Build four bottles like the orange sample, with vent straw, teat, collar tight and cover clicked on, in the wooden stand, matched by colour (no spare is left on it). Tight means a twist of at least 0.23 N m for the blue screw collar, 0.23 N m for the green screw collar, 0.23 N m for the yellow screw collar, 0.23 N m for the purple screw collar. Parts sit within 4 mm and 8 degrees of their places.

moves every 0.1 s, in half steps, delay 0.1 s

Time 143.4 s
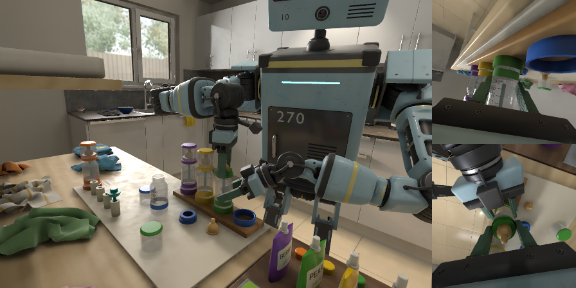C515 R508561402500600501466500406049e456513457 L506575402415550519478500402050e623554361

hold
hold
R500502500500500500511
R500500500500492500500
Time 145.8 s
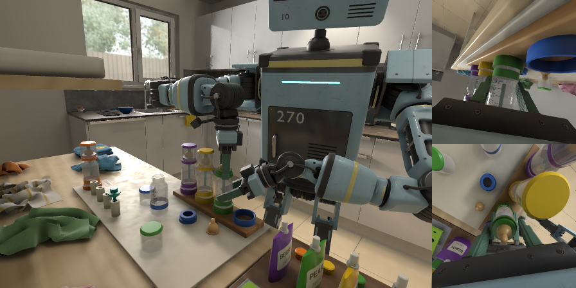C515 R508561402501600500486500599060e455507457 L506575402415550519479501402050e623554361

R500500500499392502500e498490499
R500500500500394503500
R500500500502394501500
R500500500500394500500
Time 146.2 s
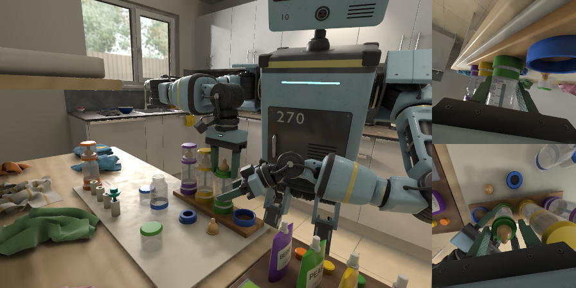C515 R508561402500600500418500557060e455506457 L506575402415550519479501402050e623554361

R500500500500392500500
R500500500500392500500e500490500
R500500500499394502500
R500498500499402502500
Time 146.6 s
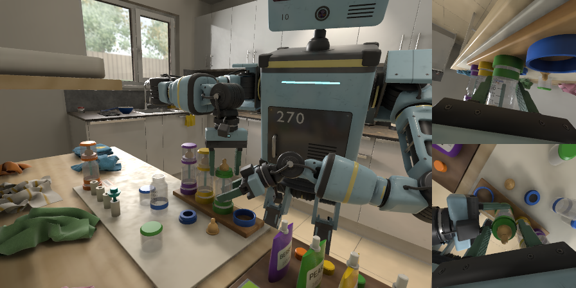C515 R508561402500600500402500480060e455505457 L506575402415550519479501402050e623554361

R500500500500440500500
R500500500500478500484
hold
R500502500500508500500
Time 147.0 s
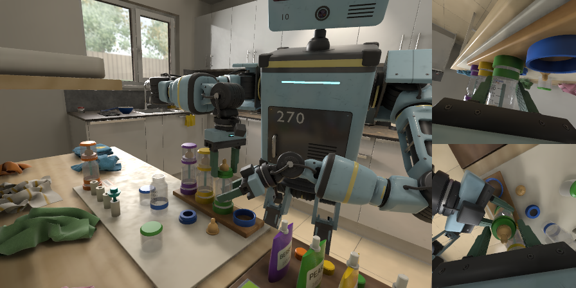C515 R508561402500600500417500445051e455504457 L506575402415550519479501402050e623554361

R500502500500544500500
R500502500501582498500
R500502500501598498500e500502500
R500502500500600500500
